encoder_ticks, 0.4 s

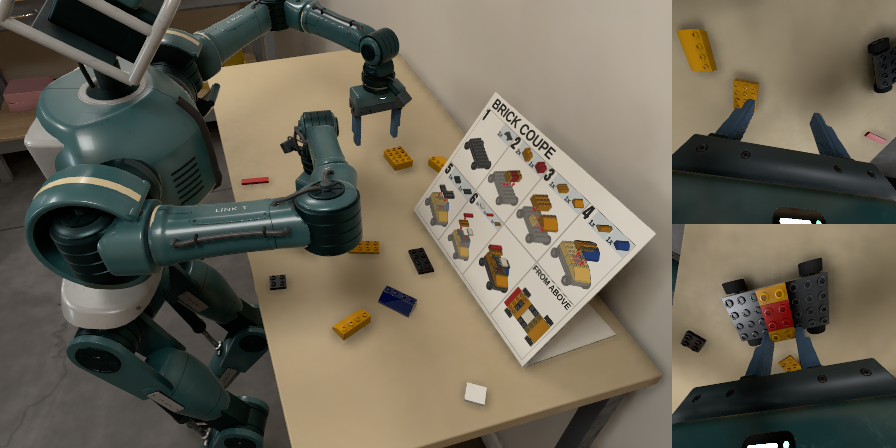R joints 94 0 -100 99 -88 79 -53, 334 88 912, 0 0 -100, 47 88 0, 31. L joints 99 58 -97 104 95 -90 -24, 452 282 975, 0 1 -100, -94 -35 -1, 78. Torso joints 380. Base. Camera 376 -737 1661, -1 73 -69, 100 1 -1
3119,2043,910,3174,1052,2952,1442,31,3178,2709,946,3235,3124,1025,1777,78,380,0,0,2048

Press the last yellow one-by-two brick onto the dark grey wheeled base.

3113,2042,904,3171,1047,2947,1442,22,3178,2709,946,3234,3124,1024,1776,78,380,0,0,2048
